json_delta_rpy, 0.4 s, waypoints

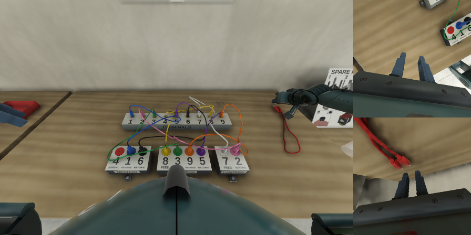R 615 -540 39, 70 -16 -70, 25 97 2, 16. L 326 420 210, 25 -22 -94, -67 -74 0, 30. Base. Head 0 46. Camera 110 0 433, 70 0 -72, 0 -100 0

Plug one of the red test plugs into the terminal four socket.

{"right": {"position": {"x": 7.6, "y": 0.3, "z": -25.1}, "rotation": {"roll": 0.0, "pitch": 0.1, "yaw": 0.5}}, "left": {"position": {"x": -0.3, "y": -0.3, "z": -0.4}, "rotation": {"roll": 0.1, "pitch": 0.1, "yaw": 0.0}}, "base": {"forward": -0.2, "left": 0.0, "turn_left": 0.0}, "head": {"pan": 0.1, "tilt": -0.1}}
